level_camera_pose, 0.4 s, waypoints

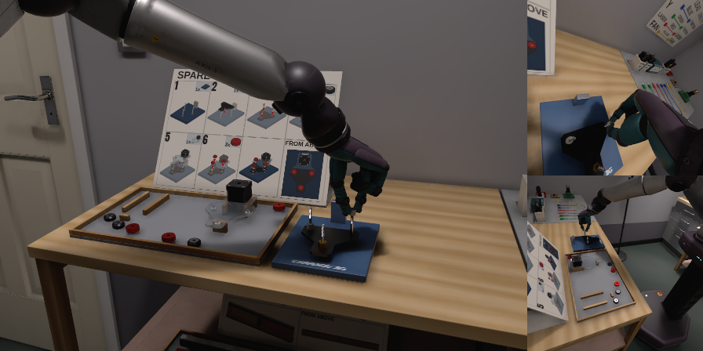R 143 305 706, 1 100 0, 90 -1 43, 1, tips 15 34 124, 16 56 126, 7 45 63, -10 42 56, -22 42 51. Camera 388, -1 33 94, 100 2 0
R536576426501600500590499543001t500500500i500500500m500500500r500500500l500500500

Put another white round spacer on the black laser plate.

R536580427501600500590499543000t501509497i502491497l501500500
